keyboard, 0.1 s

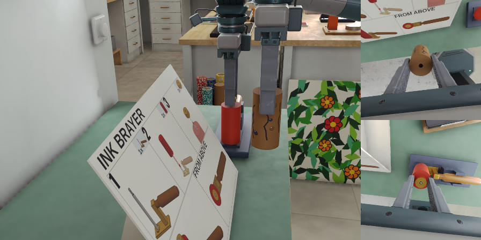R 112 333 885, 0 100 0, 25 0 97, 33. L 142 239 612, 0 100 0, 24 0 97, 49. Base. Camera 481, -2 40 92, 100 4 0

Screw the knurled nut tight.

R> r1 q12 L> x10
